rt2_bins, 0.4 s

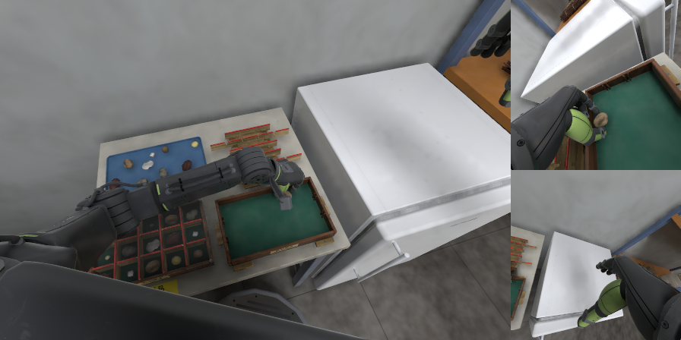R 471 -260 442, 0 0 -100, 100 0 0, 96, tips 15 -12 123, 21 106 124, 4 106 125, -13 107 122, -28 104 102. L 444 -7 33, 0 0 -100, -68 73 0, 18, tips 15 -22 125, 15 -65 126, 6 -44 71, -10 -40 63, -21 -39 57. Base. Head 12 56. Camera 93 13 658, 54 11 -83, 20 -98 0

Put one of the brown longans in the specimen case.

0 128 128 128 128 128 128 0 128 128 128 128 128 128 128 128 128 128 128 128 128 128 128 128 128 147 128 128 128 210 128 126 128 127 127 128 128 128 130 128 128 131 128 128 130 128 128 128 128 128
